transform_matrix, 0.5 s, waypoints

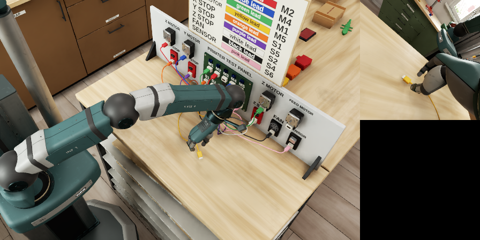R 282 507 50, -11 3 -99, -24 -97 0, 16, tips 15 25 125, 15 68 126, 6 44 74. Base. Camera 705 26 1009, -45 42 -78, 69 73 -1
matrix: 0.964 -0.241 -0.114 0.282 -0.240 -0.970 0.029 0.507 -0.117 -0.001 -0.993 0.050; gripper: 0.016; thumb: 0.015 0.025 0.125; index: 0.015 0.068 0.126; middle: 0.006 0.044 0.074
base: 0.000 0.000 0.000

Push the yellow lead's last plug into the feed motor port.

matrix: 0.959 -0.256 -0.118 0.291 -0.255 -0.967 0.027 0.507 -0.121 0.004 -0.993 0.018; middle: 0.006 0.044 0.073
